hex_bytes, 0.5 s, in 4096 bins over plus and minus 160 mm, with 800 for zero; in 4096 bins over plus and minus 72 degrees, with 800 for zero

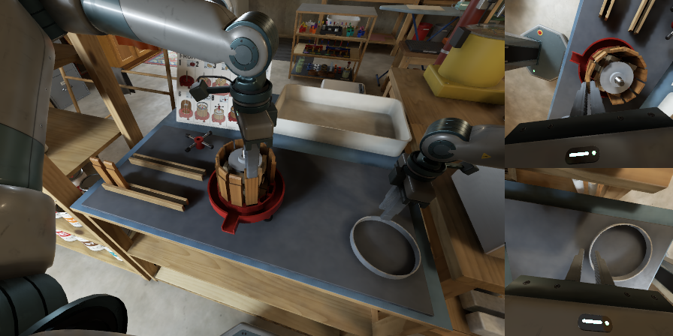R 379 523 331, 0 100 1, -29 1 -96, 24. L -3 356 337, 0 100 0, -22 0 98, 8. Base. Head 17 46. Camera 583, 0 72 69, 100 0 0

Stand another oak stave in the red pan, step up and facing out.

800800800800800800D0680182886B8127F781FFFF800800800800800
